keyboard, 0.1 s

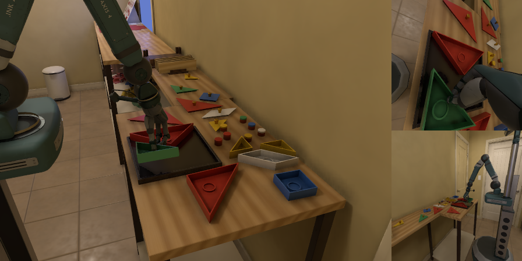R -119 465 748, 3 88 -48, 38 43 82, 0, tips 17 33 126, 19 46 120, 4 43 116. Base. Camera 532, 0 48 88, 100 1 0

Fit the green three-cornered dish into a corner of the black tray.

> q1
